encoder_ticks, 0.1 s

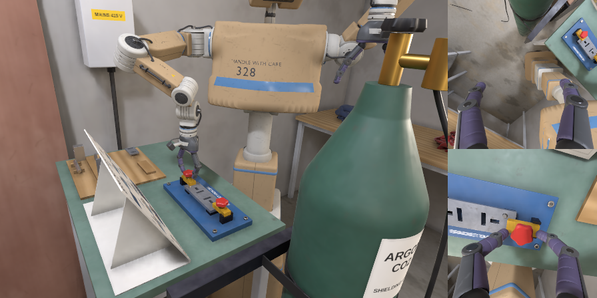R joints 87 29 -126 123 -59 -22 -56, 253 -234 82, 0 0 -100, -58 -81 0, 47, tips 0 -32 146, 0 32 146. L joints -17 146 48 120 -69 52 -107, 295 285 454, 0 0 -100, 0 -100 0, 126, tips 0 75 146, 0 -74 147. Torso joints 665. Base. Camera 1123 41 560, -91 -15 -39, -18 98 4
3042,2383,615,3453,1378,1802,1412,47,0,-32,146,0,32,146,1853,3711,2596,3408,1262,2638,833,126,0,75,146,0,-74,147,665,0,0,2048

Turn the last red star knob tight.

3041,2390,622,3458,1375,1799,1075,47,0,-33,146,0,32,146,1854,3711,2596,3407,1261,2640,832,126,0,75,146,0,-74,147,664,0,0,2048
